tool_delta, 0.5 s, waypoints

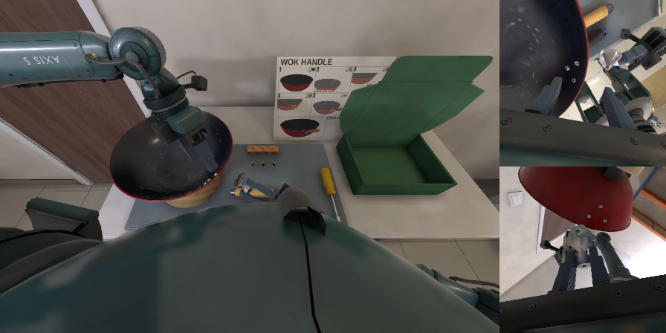R -4 378 200, -85 -37 37, -52 56 -64, 20. L -105 317 239, 26 94 -22, 71 -34 -61, 62. Base. Head 12 55. Camera 1365, 0 82 57, 100 0 0

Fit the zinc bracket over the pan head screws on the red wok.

R487526513526521561494 L500500500 B500500500
